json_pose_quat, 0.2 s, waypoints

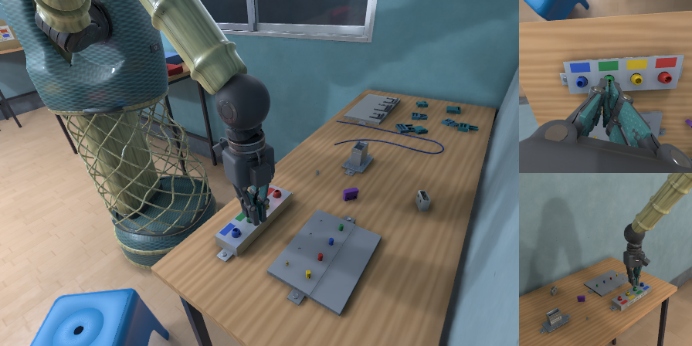R 739 -603 67, 0 0 -100, 67 74 0, 4. Camera 888 -1018 465, -25 78 -57, 96 25 -7
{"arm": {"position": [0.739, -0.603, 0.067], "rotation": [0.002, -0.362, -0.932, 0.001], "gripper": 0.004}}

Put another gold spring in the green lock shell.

{"arm": {"position": [0.739, -0.603, 0.066], "rotation": [0.002, -0.363, -0.932, 0.001], "gripper": 0.000}}
